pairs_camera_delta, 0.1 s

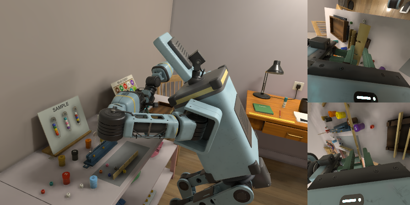R -73 57 1297, -34 88 -34, 21 42 88, 26. L -45 69 1274, 21 43 88, -33 88 -35, 25. Base. Camera 677, 8 -92 -38

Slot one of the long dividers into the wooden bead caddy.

R: position x=+0 y=+1 z=+1 grip=-26 | L: position x=+0 y=+0 z=+0 grip=-5 | base forward=+0 left=+0 turn_left=+0.0
